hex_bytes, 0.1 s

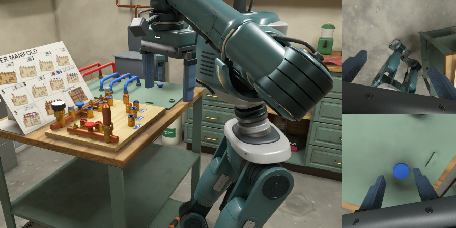R -62 470 1619, 0 100 -1, -22 1 98, 50. L -7 213 648, 0 100 -1, -67 0 74, 110. Base. Camera 1399, 0 39 92, 100 0 0

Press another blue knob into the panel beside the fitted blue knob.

7F280B80B8008008008AB800800800800800800000800800800
